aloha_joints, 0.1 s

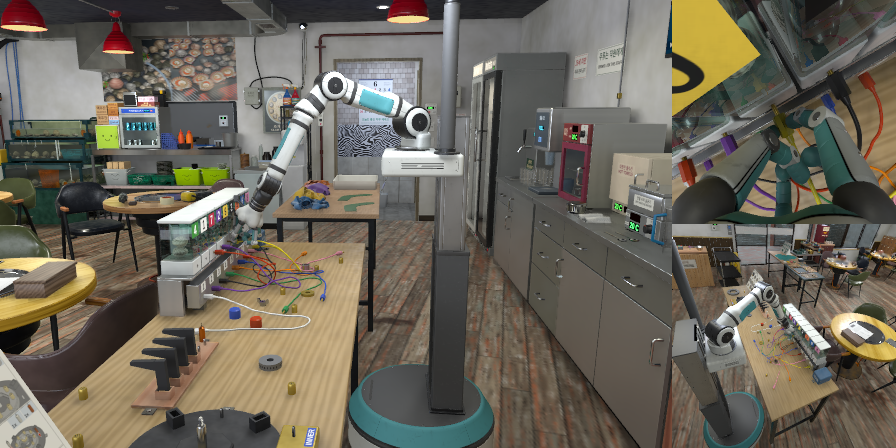R joints -29 62 88 -87 20 -75, 692 254 970, 55 -8 -83, -83 -12 -54, 39, tips 0 28 100, 13 -1 144, 16 22 108, -16 22 108, -13 -1 144. Torso joints 919. Base. Camera 106 2040 1418, 12 -97 -21, -99 -12 -1
[-0.504, 1.089, 1.542, -1.512, 0.340, -1.313, 0.24, 0.000, 0.028, 0.100, 0.013, -0.001, 0.144, 0.016, 0.022, 0.108, -0.016, 0.022, 0.108, -0.013, -0.001, 0.144, 0.919, 0.000, 0.000, 0.000]

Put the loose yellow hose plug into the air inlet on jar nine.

[-0.505, 1.093, 1.554, -1.676, 0.357, -1.156, 0.24, 0.000, 0.028, 0.099, -0.003, 0.001, 0.134, 0.015, 0.022, 0.109, -0.016, 0.022, 0.108, 0.003, 0.001, 0.135, 0.919, 0.000, 0.000, 0.000]
